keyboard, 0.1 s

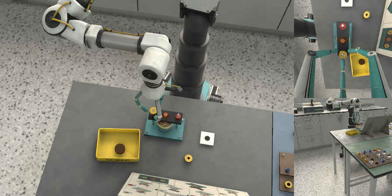R 13 1153 590, 0 100 0, -65 0 -76, 39, tips 0 -27 199, 22 13 199, -23 13 200. Base. Camera 2065, -1 87 49, 100 1 0

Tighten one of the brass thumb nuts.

> q13 x1
